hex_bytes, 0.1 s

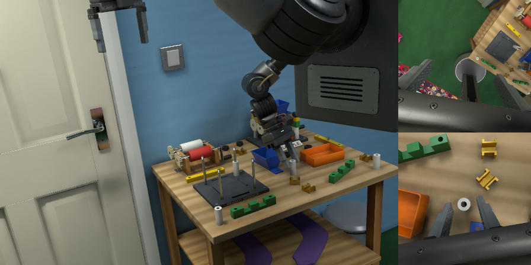R 241 567 1177, 34 88 -34, -71 0 -70, 43. L -189 93 926, 0 100 0, 71 0 70, 110. Base. Camera 611, -4 34 94, 99 12 0

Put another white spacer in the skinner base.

7FF7FF804800800800E9D800800800800800800000800800800
